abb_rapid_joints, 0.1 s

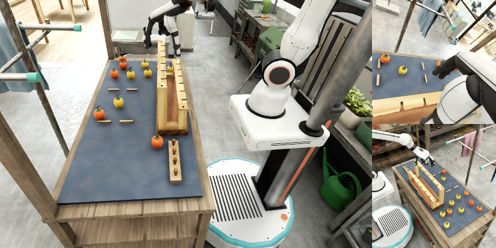R joints 24 -17 124 -25 44 12, 487 -195 1132, 0 3 -100, 78 -63 -2, 129, tips 21 -8 177, 34 142 179, 9 144 178, -14 57 94, -30 55 85. Torso joints 541. Base. Camera 536 713 1484, -14 -75 -64, -99 14 6
MoveAbsJ [23.5,-16.8,124.5,-24.6,43.8,12.4], vmax, fine, tool0;
g_MoveTo 129.3;
Set_thumb [21.3,-7.8,176.9];
Set_index [33.5,141.5,178.7];
Set_middle [9.0,144.0,177.6];
Set_ring [-14.2,56.8,93.7];
Set_little [-30.3,55.3,84.8];
Set_torso [541.4];
Set_base [0.0,0.0,0.0];

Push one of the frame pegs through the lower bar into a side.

MoveAbsJ [19.5,-14.7,122.1,-29.2,51.5,19.2], vmax, fine, tool0;
g_MoveTo 110.3;
Set_thumb [21.4,3.3,176.7];
Set_index [33.6,131.3,177.9];
Set_middle [9.0,131.3,177.6];
Set_ring [-14.3,56.7,93.8];
Set_little [-30.2,55.5,84.1];
